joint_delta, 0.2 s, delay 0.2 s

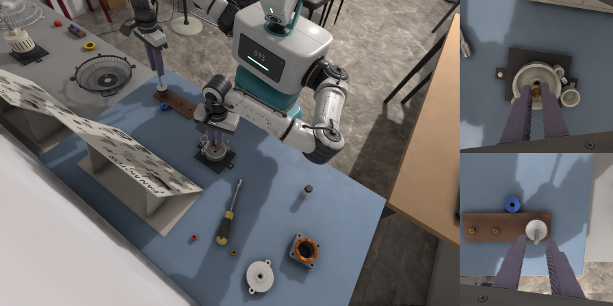R joints 142 58 -124 111 -62 93 -134, 392 -292 1093, 0 0 -100, 0 -100 0, 30. L joints 99 27 -83 98 100 -99 98, 437 86 1032, -1 0 -100, 43 -90 0, 14. Torso joints 369. Base. Camera 757 398 1715, -41 -32 -85, -70 71 8

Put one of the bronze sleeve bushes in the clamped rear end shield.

R442523498538446455518500 L474503486515475522506486 B500500500
